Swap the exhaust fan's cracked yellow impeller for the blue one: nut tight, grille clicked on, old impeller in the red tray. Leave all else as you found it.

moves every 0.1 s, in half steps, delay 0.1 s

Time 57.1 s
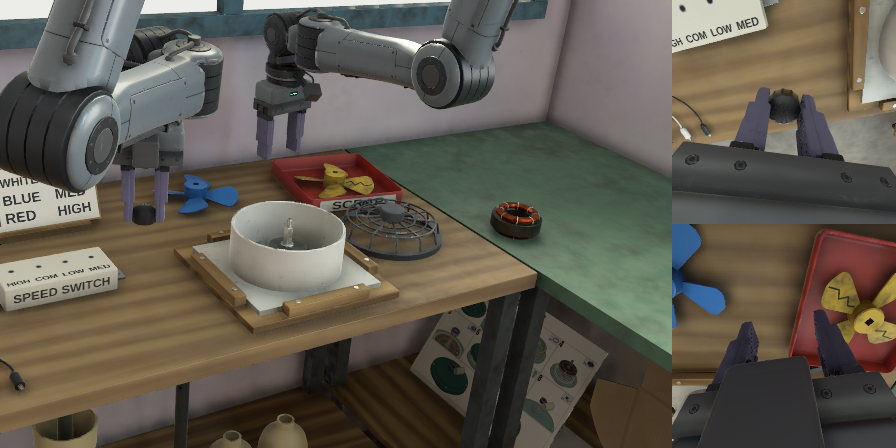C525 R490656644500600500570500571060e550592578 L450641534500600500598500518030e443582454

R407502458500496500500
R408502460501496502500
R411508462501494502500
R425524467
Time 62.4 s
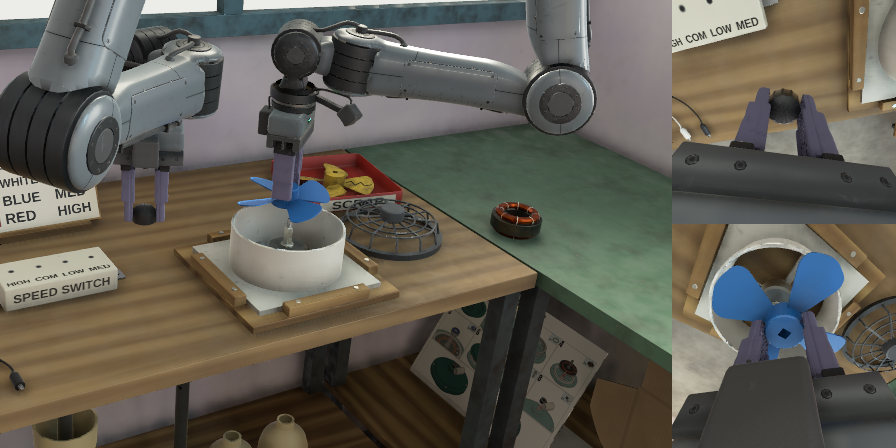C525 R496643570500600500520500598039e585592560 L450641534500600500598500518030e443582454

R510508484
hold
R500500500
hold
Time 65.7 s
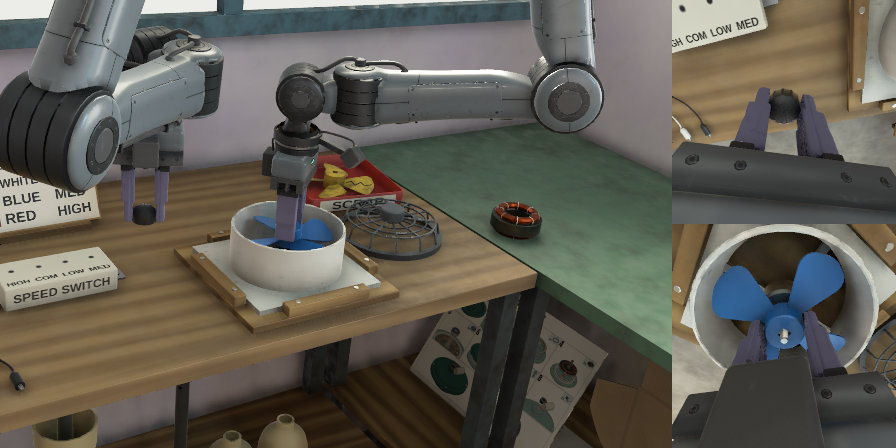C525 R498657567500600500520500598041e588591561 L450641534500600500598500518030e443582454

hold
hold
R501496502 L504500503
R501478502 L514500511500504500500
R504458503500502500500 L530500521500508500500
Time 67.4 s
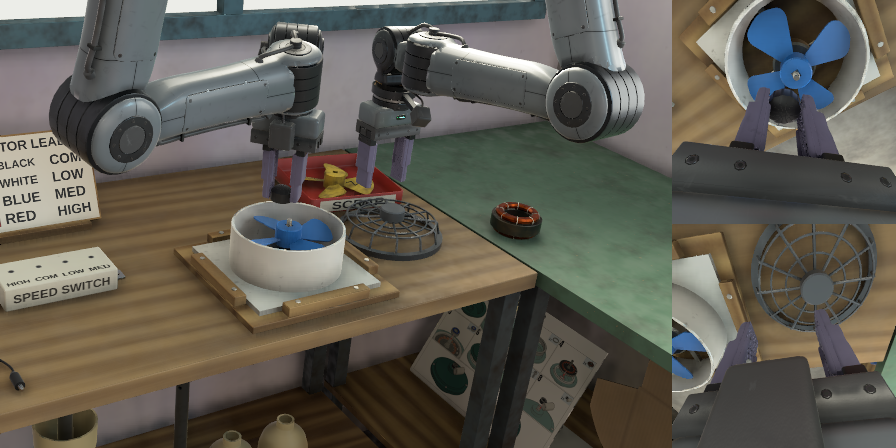C525 R535649604499600499582501557062e589584532 L495642565500600500598500478030e445593494

R532556531 L514534507e529504501
R518540518 L504530500e521502497
R505520511 L500518500e513502494
Le504502498
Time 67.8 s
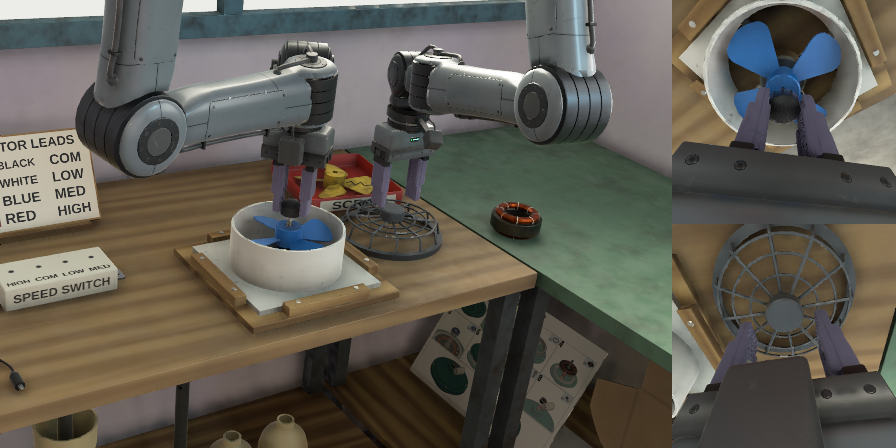C525 R541659610500600500583500556062e579586530 L498648567500600499597500476030e452594495

R500502500
hold
hold
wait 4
L498506501
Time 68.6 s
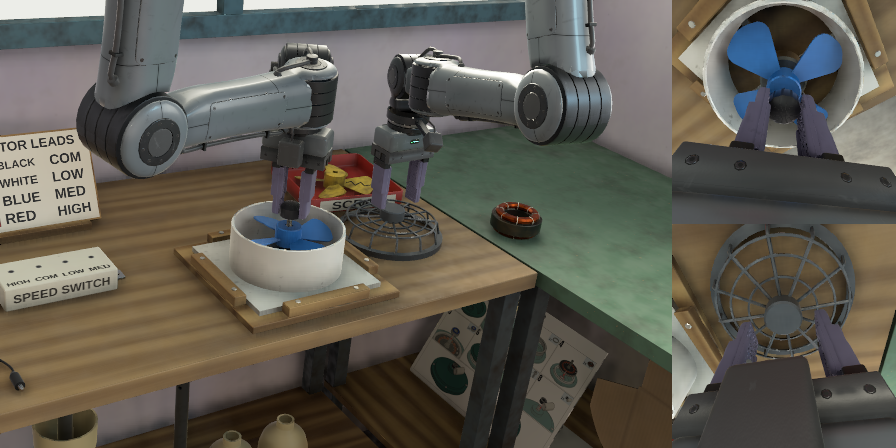C525 R541660610500600500583500556062e579586530 L498649567500600500597500476030e453594495

L498512501
L500514500
L501514502
hold
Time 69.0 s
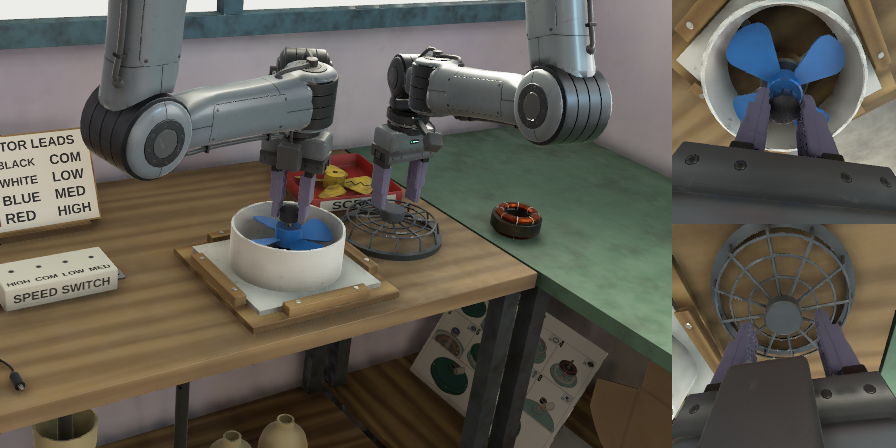C525 R541660610500600500583500556062e579586530 L498651567500600500597500476030e454594494

hold
hold
L500502500500546500500
L500502500500594500500
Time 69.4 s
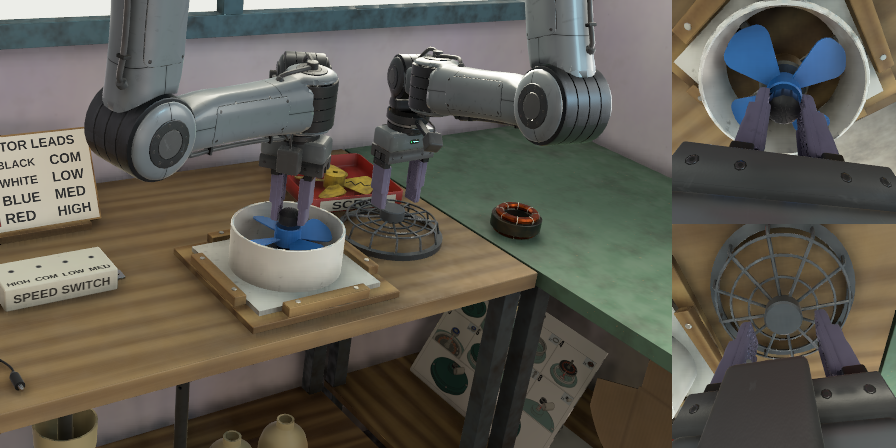C525 R541660610500600500583500556062e579586530 L498652567500600500597500476030e455594493

L500502500500608500500
L500502500500610500500
L500502500499610498500
L498502501499610498500
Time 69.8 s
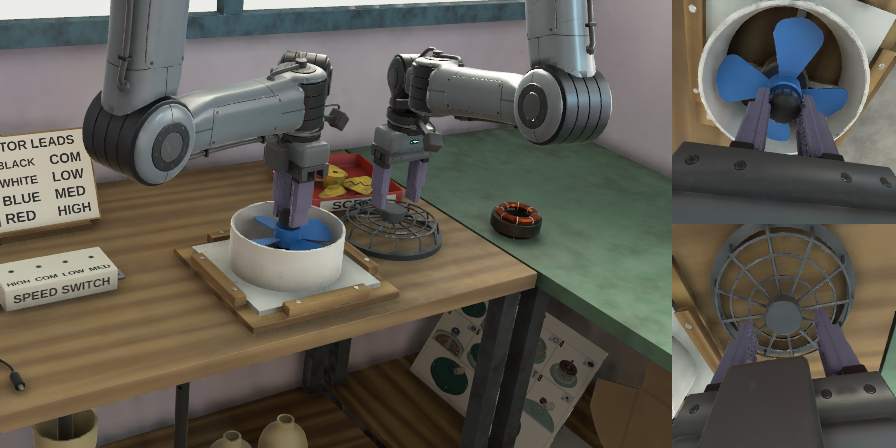C525 R541660610500600500583500556062e579586530 L498652567499600500554500416030e455594490

L498502501500610500500
L498502501500610500500
L498502501500610500500
L499502503500610500500
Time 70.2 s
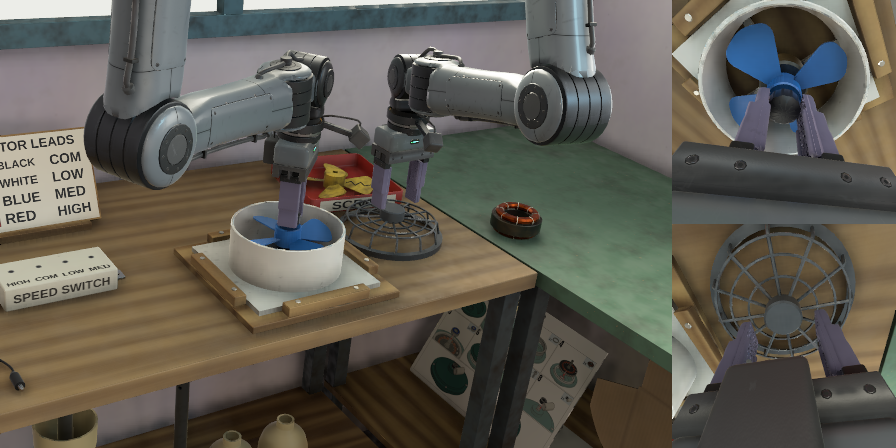C525 R541660610500600500583500556062e579586530 L498652567499600500483500401030e456594487

L499502503500610500500
L499502503500610500500
L499502503500610500500
L499502503500612500500
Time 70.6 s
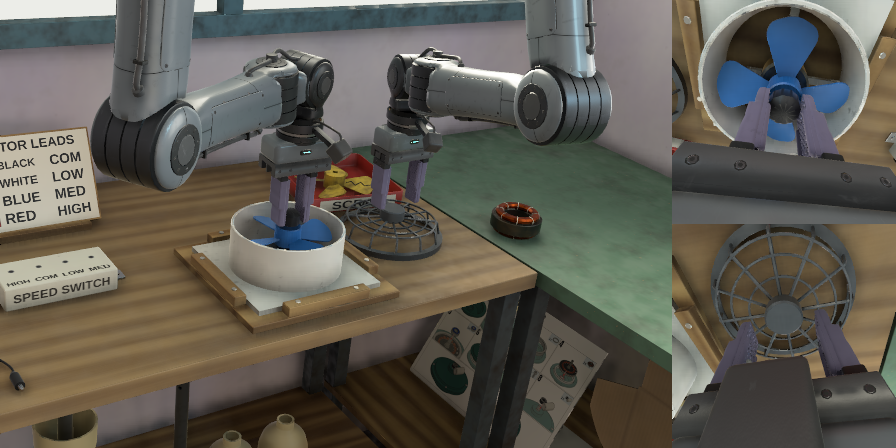C525 R541660610500600500583500556062e579586530 L498652567500600501415500447030e459594485

L500502504500610500500
L500502504500610500500
L502502504500610500500
L502502504500610500500
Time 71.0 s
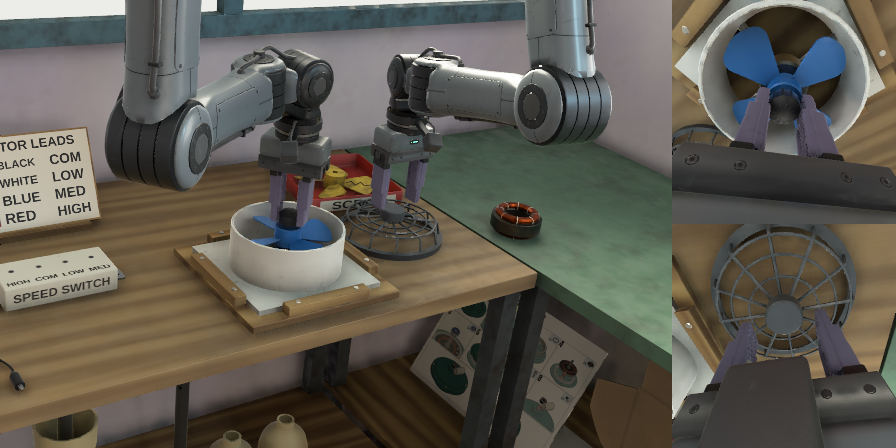C525 R541660610500600500583500556062e579586530 L498652567500600500407500538030e462594486

L501502502500610500500
L501502502500610500500
L501502502500610500500
R500500500 L503502501500610500500
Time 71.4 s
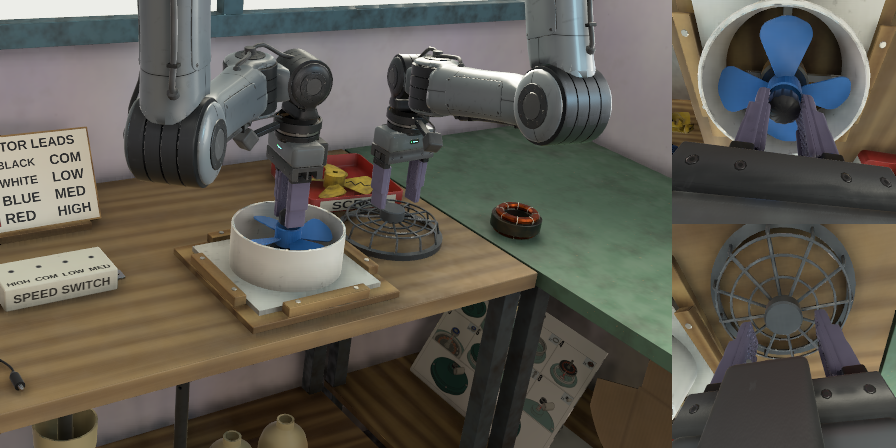C525 R541660610500600500583500556062e579586530 L498652567500600500466500594030e466594489

L503502501500610500500
L500502500500612500500e505500511
L500502500500610500500e494500501
L500502500500610500500e496500500
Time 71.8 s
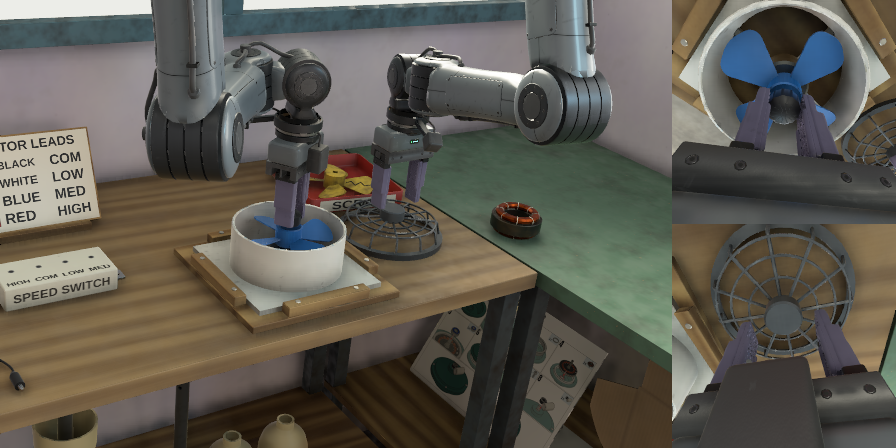C525 R541660610500600500583500556062e579586530 L498652567500600500538500592030e470594492

L500502500502610499500e498502501
L499502498500610500500e498500501
L499502498500610500500e496500500
L499502498500610500500e496500502
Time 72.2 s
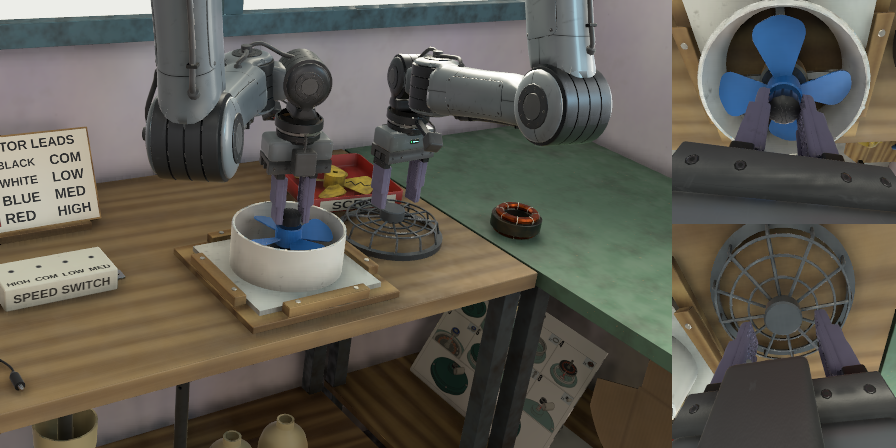C525 R541660610500600500583500556062e579586530 L498652567500600500597500523030e470594492

L499502498500608500500e497500499
L497502499499602498500e497500499
L497502499500564500500
hold
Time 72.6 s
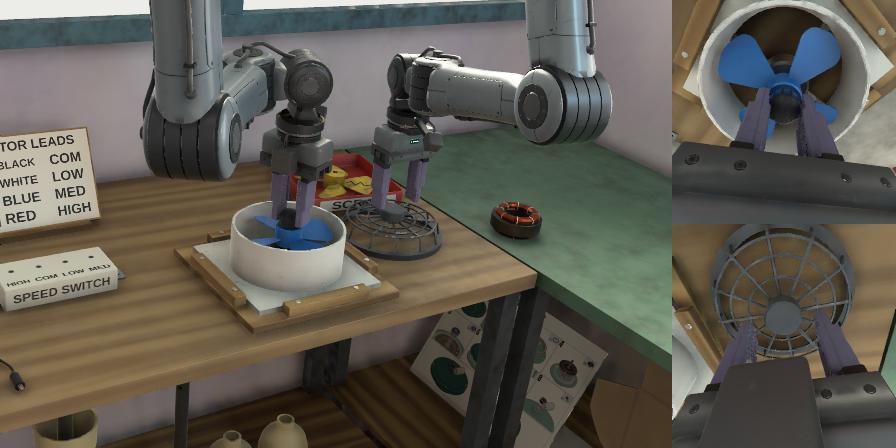C525 R541660610500600500583500556062e579586530 L498652567500600500583500445030e469594492

hold
L500500500500500500500
hold
hold
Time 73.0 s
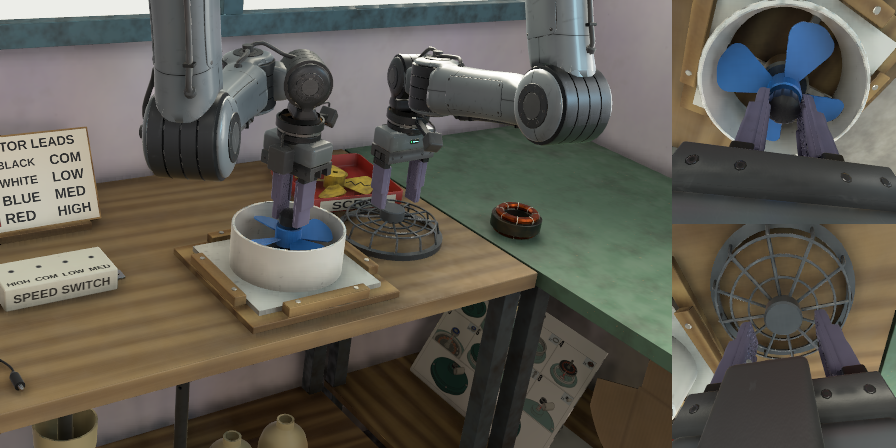C525 R541660610500600500583500556062e579586530 L498652567500600500578500437030e469594493

hold
L500500500500500500511
hold
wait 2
L500500500500496500500
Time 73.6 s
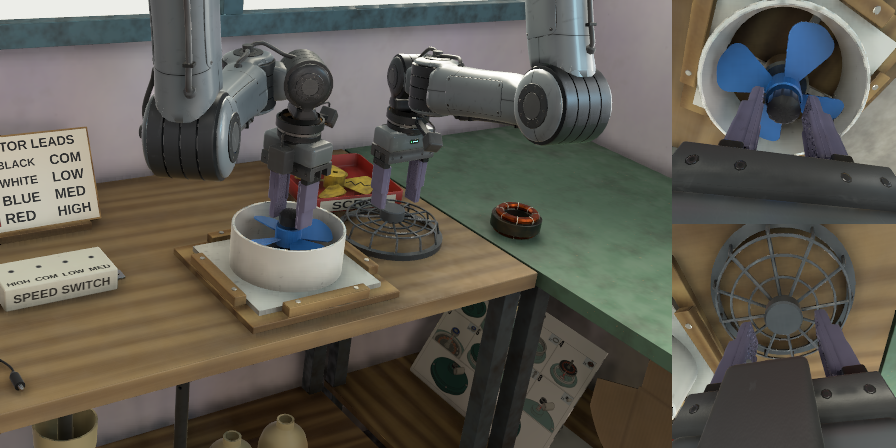C525 R541660610500600500583500556062e579586530 L498652567500600500578500437041e469594493

L498500501499462498500
L497502499499418498500
L499502498500396500500
L499500498501392502500
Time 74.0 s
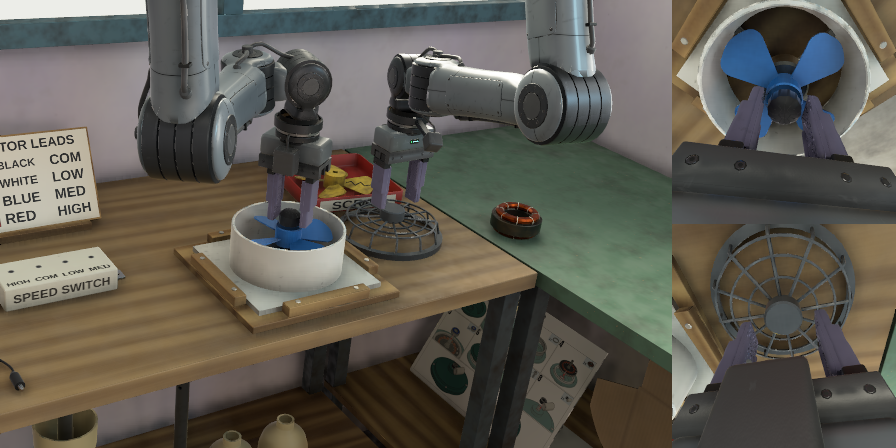C525 R541660610500600500583500556062e579586530 L498653567500600499597499474041e468594491

L500500500500390500500
L500500500500392500500
L500500500500392500500
L500500500500392500500
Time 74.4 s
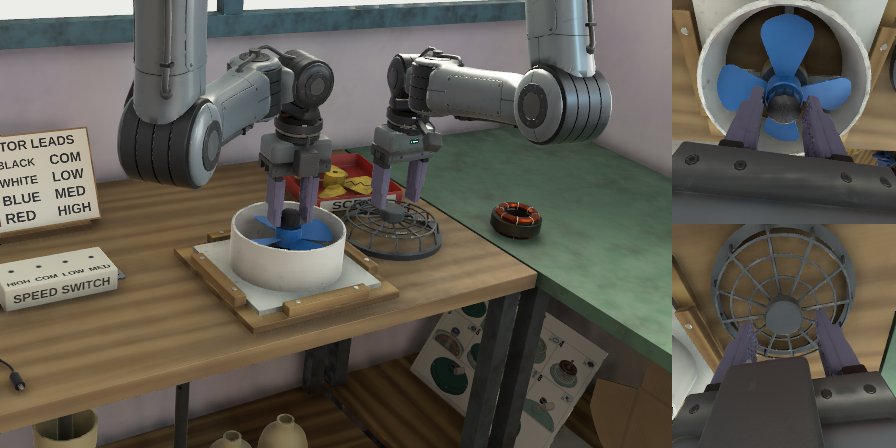C525 R541660610500600500583500556062e579586530 L498653567500600500584500555041e464594487

L500500500500392500500
L500500500501392502500
L500500500501392502500
L498500501500392500500
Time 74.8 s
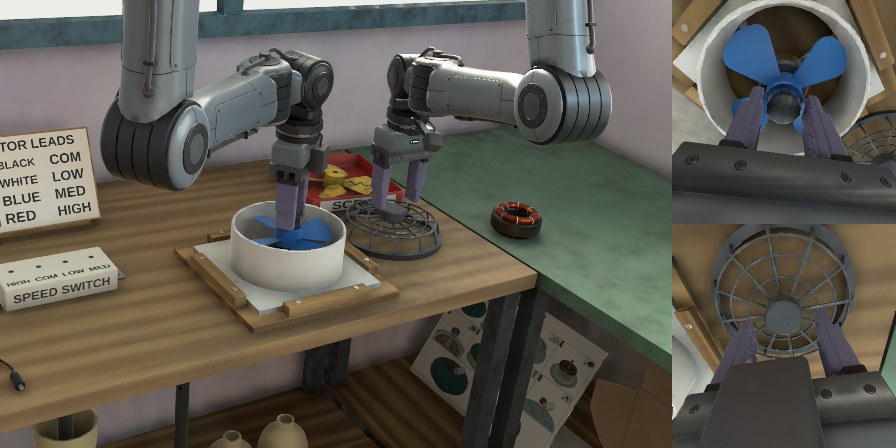C525 R541660610500600500583500556062e579586530 L498653567500600500515500599041e461594486

L500500500500392500500
L502500499500392500500
L500500500500390500500
L498500501500390500500
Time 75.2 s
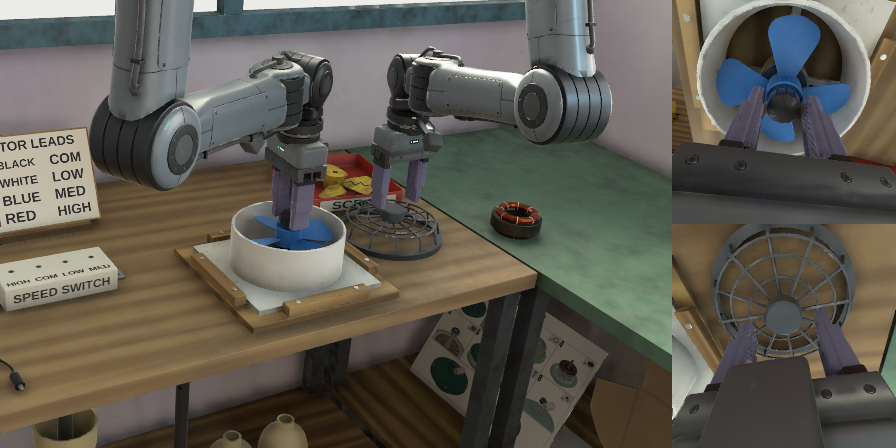C525 R541660610500600500583500556062e579586530 L498653567500600500445500584041e458594486

L500500500500392500500
L500500500500392500500
L500500500500392500500
L500500500500392500500
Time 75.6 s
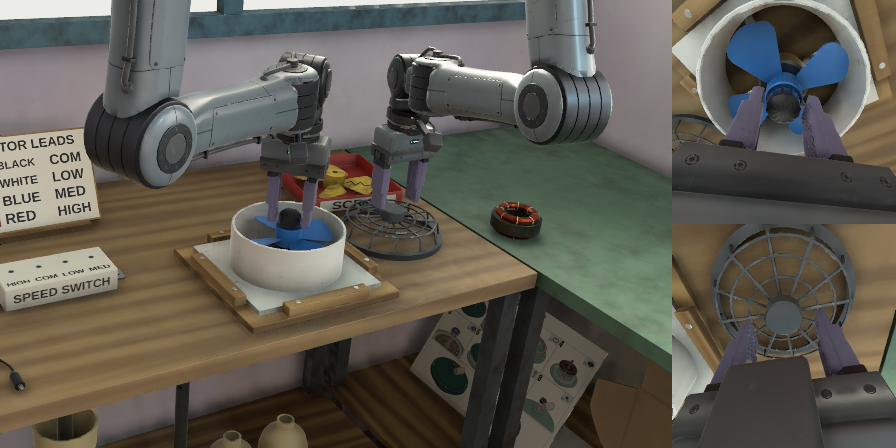C525 R541660610500600500583500556062e579586530 L498653567500600501400500504041e456594488

L500500500498392501500
L500500500498392501500e499500529
L500500500500392500500
L501500502500392500500
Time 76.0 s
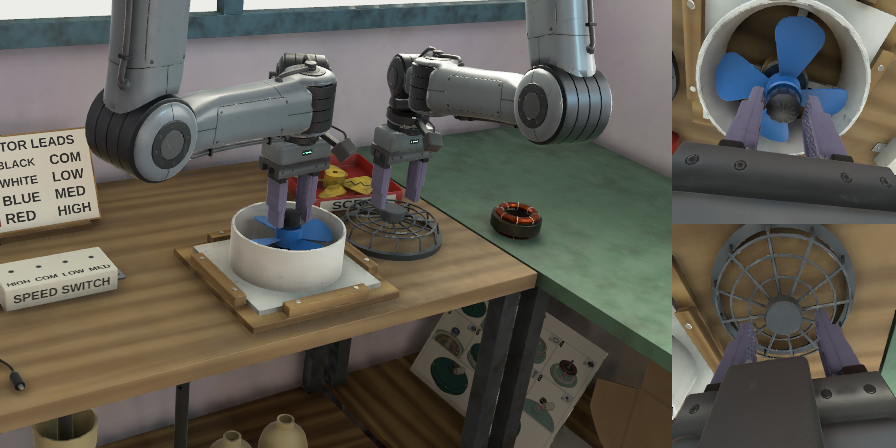C525 R541660610500600500583500556062e579586530 L498653567500600500430500429041e456594492

L500500500500392500500
L500500500501392502500
L500500500500392500500e499500521
L500500500500390500500e501500506
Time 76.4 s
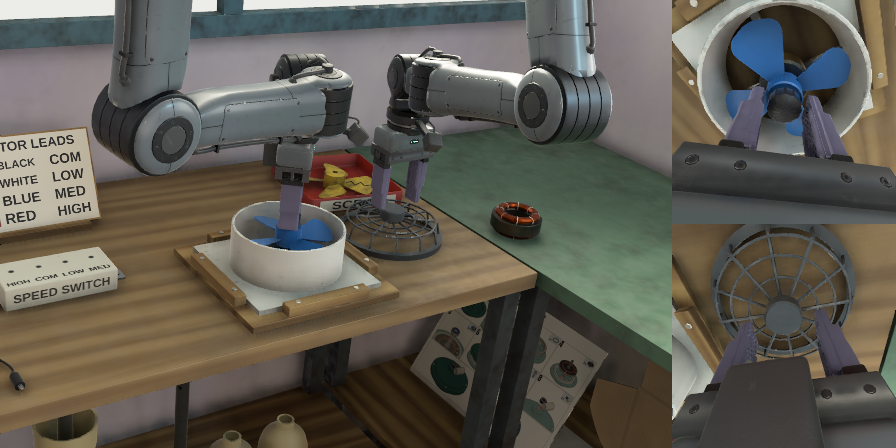C525 R541660610500600500583500556062e579586530 L498653567500600500506500400041e456594498

L500500500498390501500e501500502
L500500500500392500500e500500500
L500500500500392500500e500500500
L499500498500394500460e500500500
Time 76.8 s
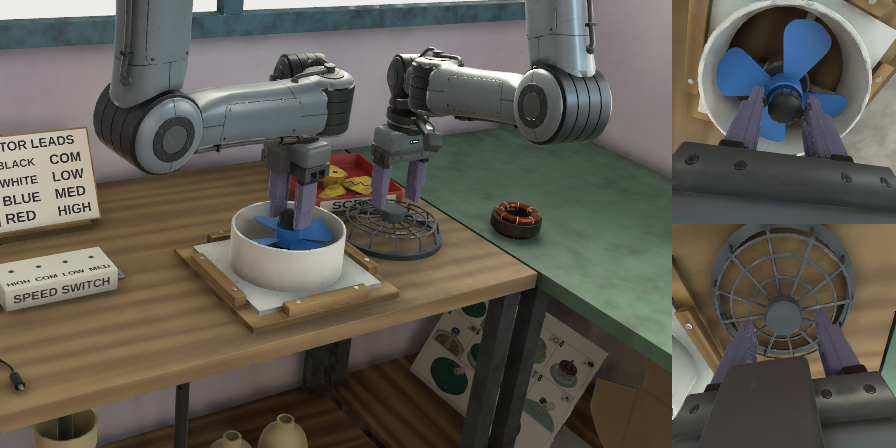C525 R541660610500600500583500556062e579586530 L498653567500600500578500438041e456594499

L498500501500428500500
L500500500500472500500
hold
hold
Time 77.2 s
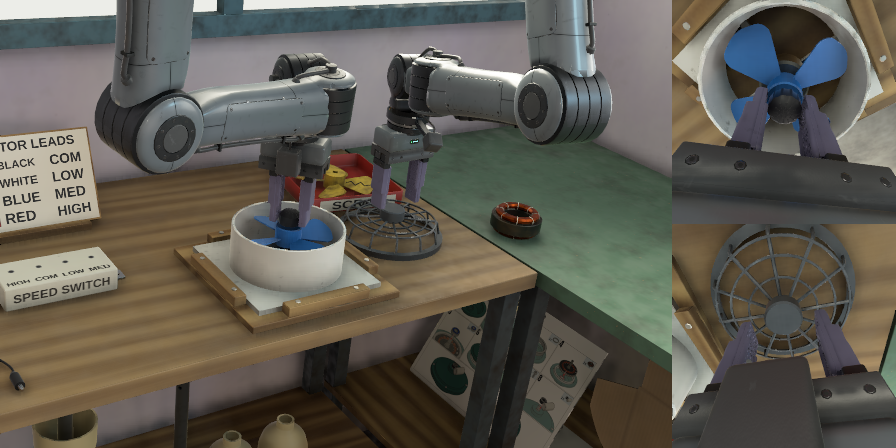C525 R541660610500600500583500556062e579586530 L498653567500600500597500477031e456594499

hold
hold
hold
L500500500500548500500
L500500500500594500500
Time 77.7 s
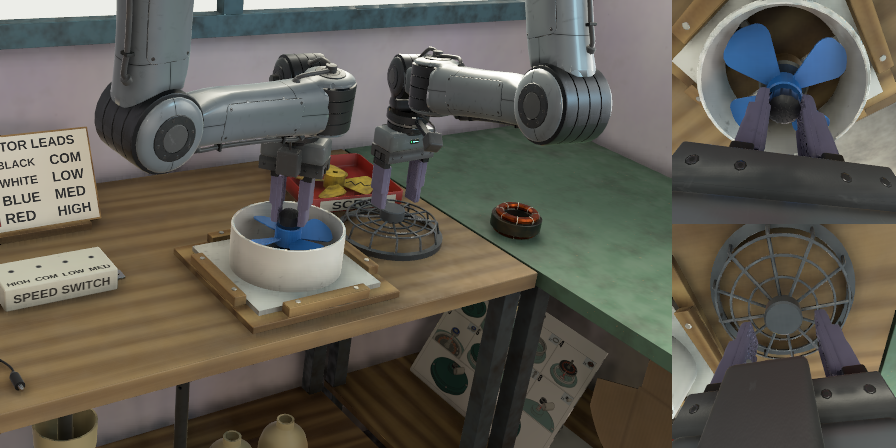C525 R541660610500600500583500556062e579586530 L498653567500600500597500477030e456594499

L500500500500608500500
L500500500500610500500
L500500500500610500500
L498500501500608500500
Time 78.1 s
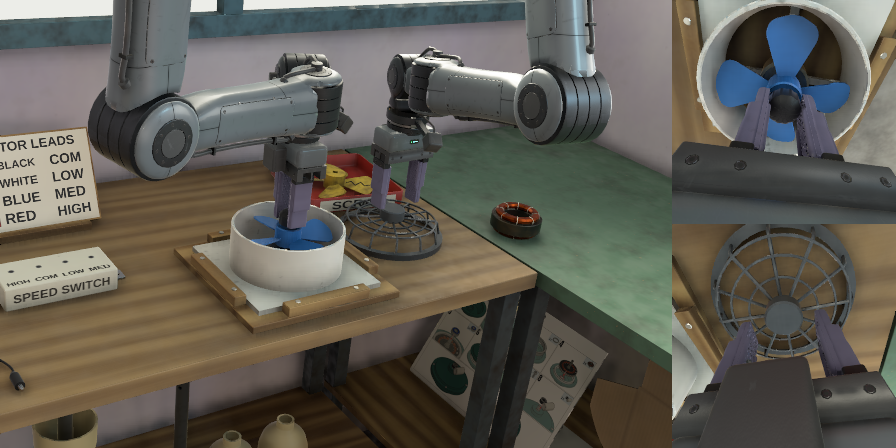C525 R541660610500600500583500556062e579586530 L498653567500600500544500410030e456594494

L498500501500608500500
L498500501500608500500
L498500501500608500500
L498500501500608500500
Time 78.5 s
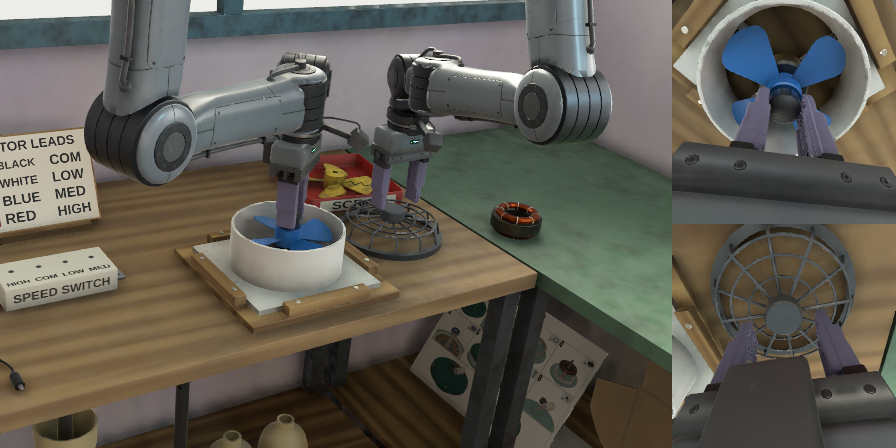C525 R541660610500600500583500556062e579586530 L498653567500600500472500404030e456594490

L498500501500610500500
L498502501500608500500
L498502501500608500500
L499502503499608498500
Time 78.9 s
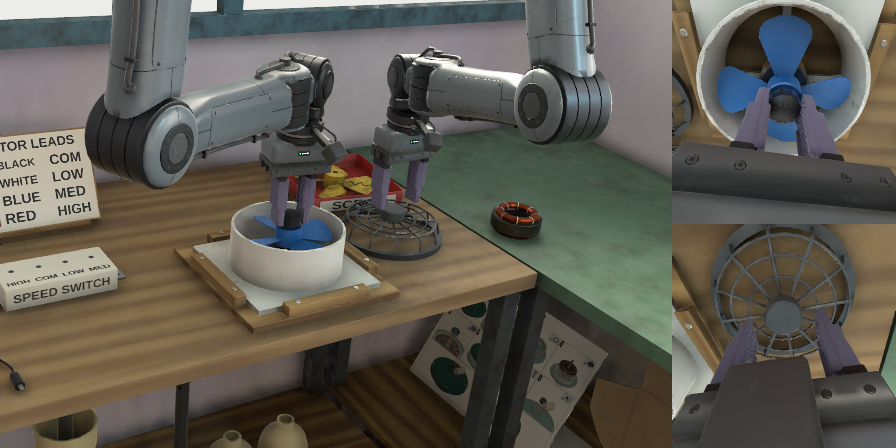C525 R541660610500600500583500556062e579586530 L498653567499600500410499457030e457594487

L499502503499608498500
L501502502502608499500
L501502502499608498500
L501502502499608498500
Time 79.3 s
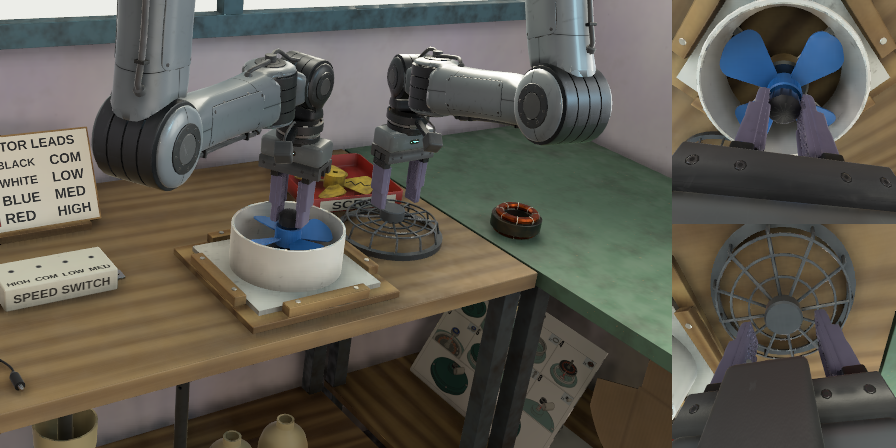C525 R541660610500600500583500556062e579586530 L498653567500600500412500548030e458594486

L501502502500608500500
L501502502500608500500
L501502502499608498500
L500502500500610500500
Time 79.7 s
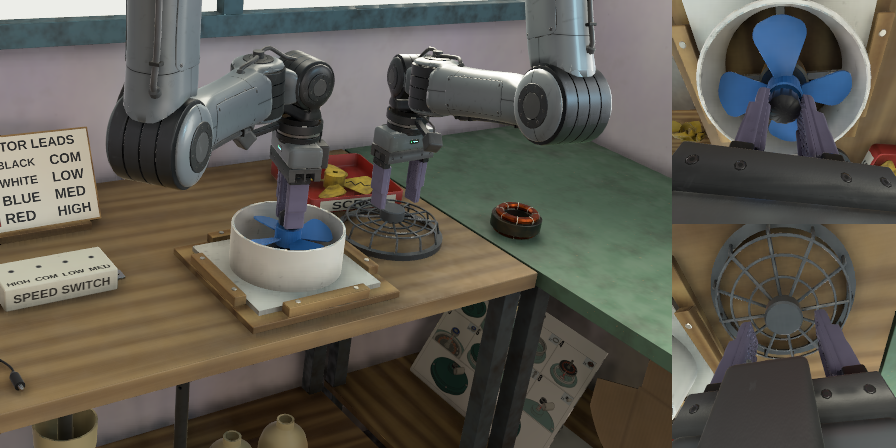C525 R541660610500600500583500556062e579586530 L498653567500600500476500597030e462594487

L500502500500608500500
L500502500500608500500e526500523
L500502500500610500500
L501502502500608500500e518498518
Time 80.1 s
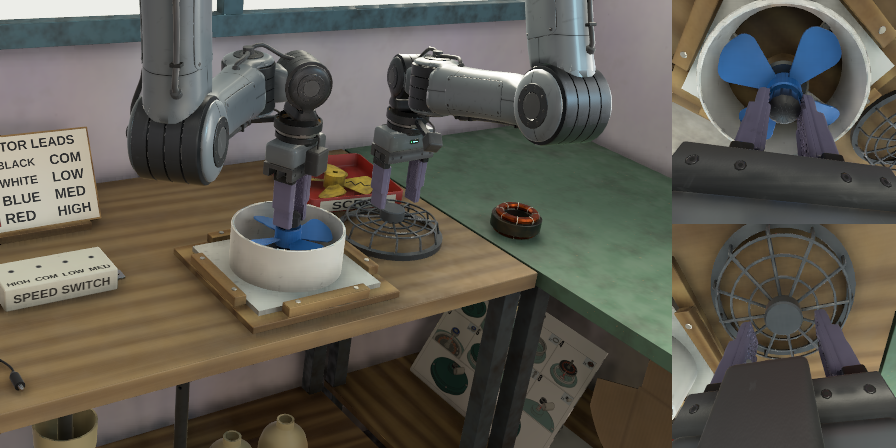C525 R541660610500600500583500556062e579586530 L498653567500600500548500588030e466594490

L501502502500608500500e506498508
L501502502500608500500e501500502
L500502500500608500500e499500503
L500502500500608500500e498498501
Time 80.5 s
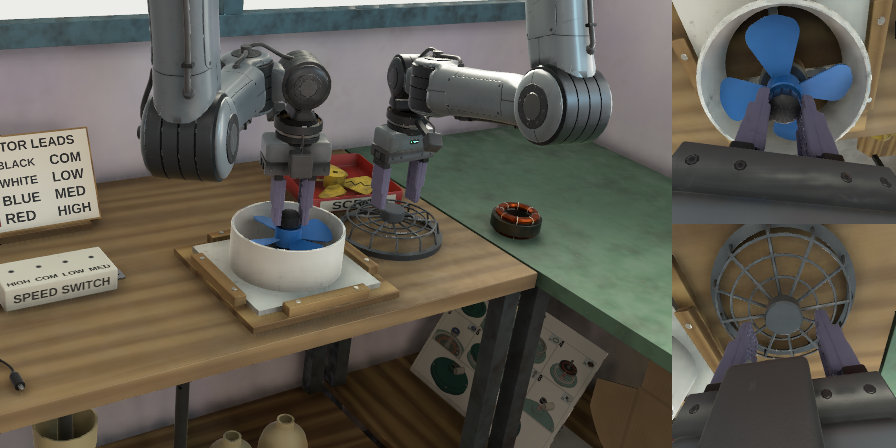C525 R541660610500600500583500556062e579586530 L498653567500600500599500513030e469594492

L500502500500610500500e498500501
L500502500500602500511e499500503
L500502500500562500500
hold
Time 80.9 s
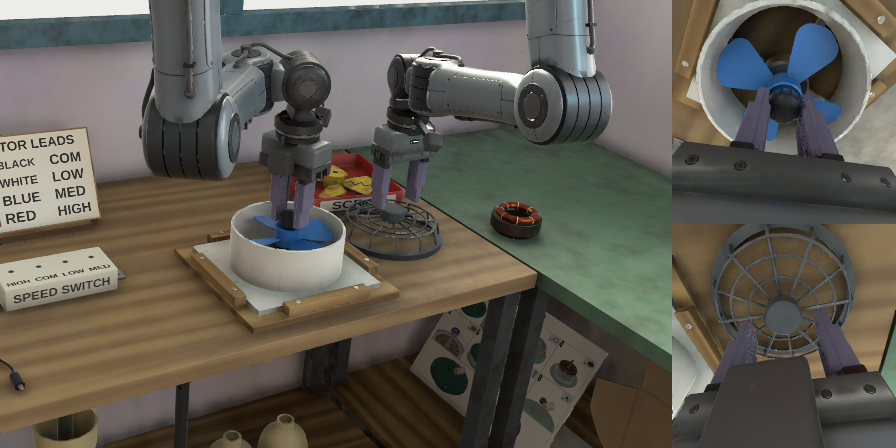C525 R541660610500600500583500556062e579586530 L498653567500600500583500444030e469594493

L498502501500502500500
hold
L501500502
hold
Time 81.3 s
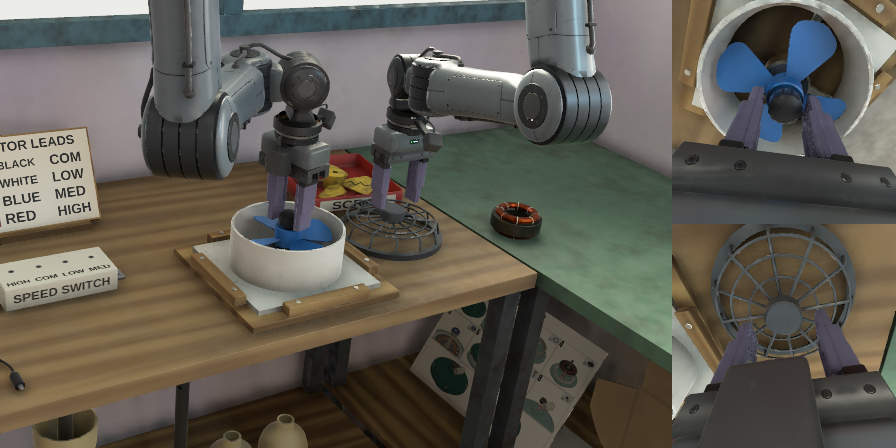C525 R541660610500600500583500556062e579586530 L498653567500600500578500437041e469594493

hold
hold
L500498500500452500500
L500500500500406500500
L499500498500392500500
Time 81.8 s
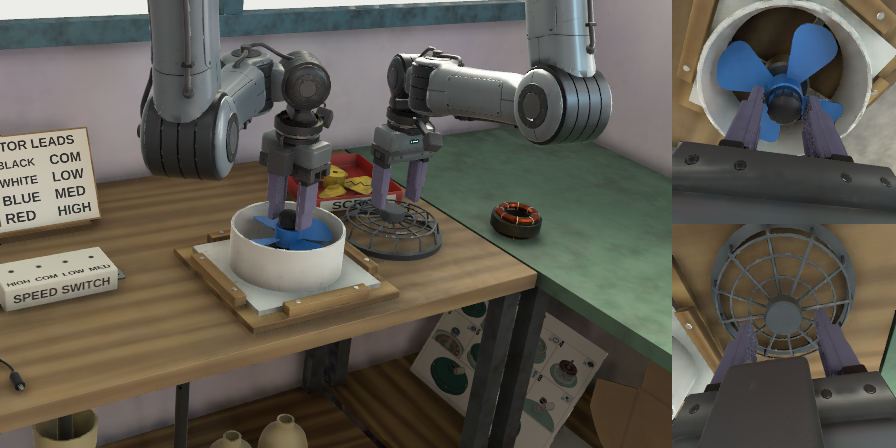C525 R541660610500600500583500556062e579586530 L498653567500600500586500449041e468594492

L500500500500392500500
L500500500500392500500
L500500500500392500500
L500500500500392500500
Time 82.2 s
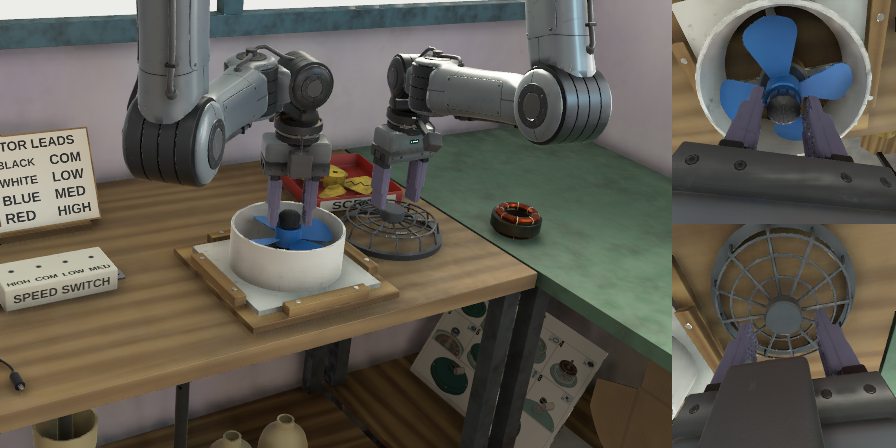C525 R541660610500600500583500556062e579586530 L498653567500600500595500530041e465594488

L500500500500392500500
L500500500500390500500
L500500500501390502500
L499500503501392502500
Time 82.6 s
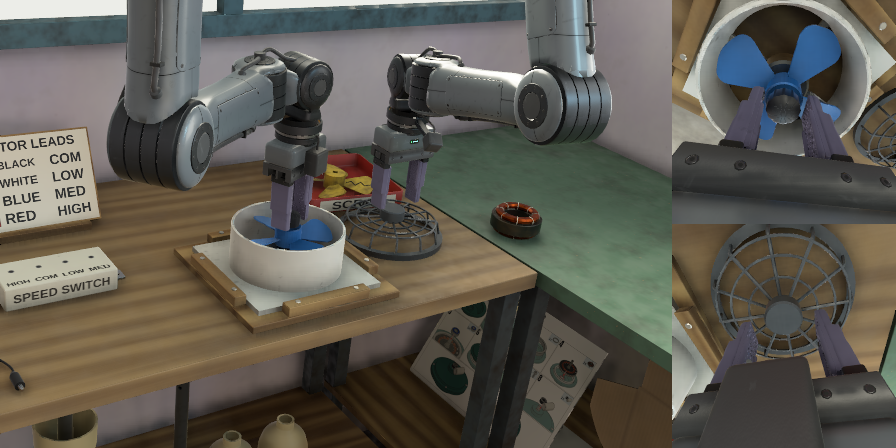C525 R541660610500600500583500556062e579586530 L498653567501600500541500591041e462594486

L498500501500392500500
L500500500500392500500
L502500499500392500500
L500500500500392500500
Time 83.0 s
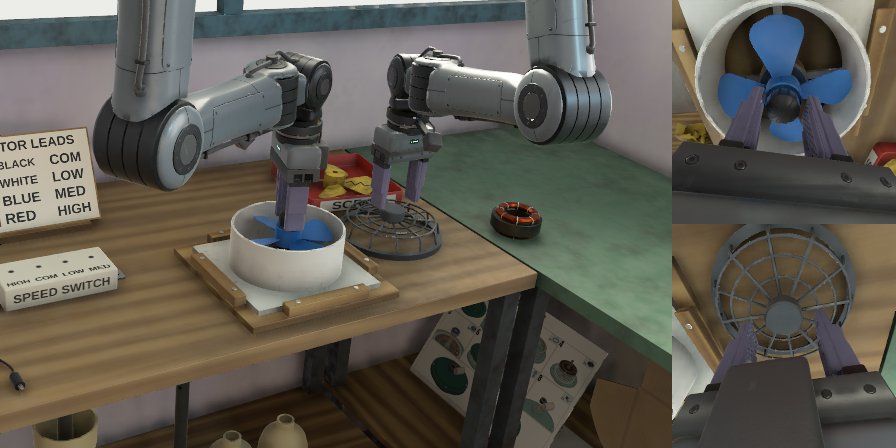C525 R541660610500600500583500556062e579586530 L498653567500600500469500595041e458594486

L500500500500392500500
L500500500500392500500
L500500500500390500500
L500500500500390500500
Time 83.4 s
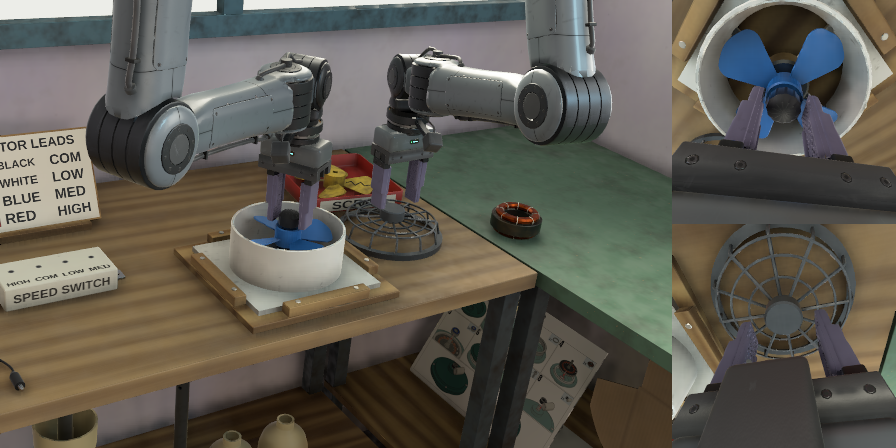C525 R541660610500600500583500556062e579586530 L498653567500600500405500531041e457594487

L500500500500392500500
L500500500500392500500e498500528
L500500500498392501500
L500500500498392501500
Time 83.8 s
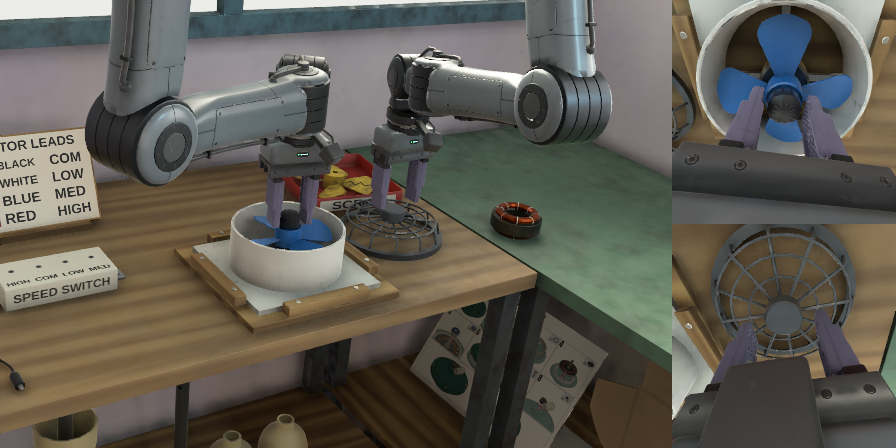C525 R541660610500600500583500556062e579586530 L498653567500600500414500450041e456594491

L500500500500392500500
L500500500500392500500
L500500500500392500500
L500500500500392500500e498500514
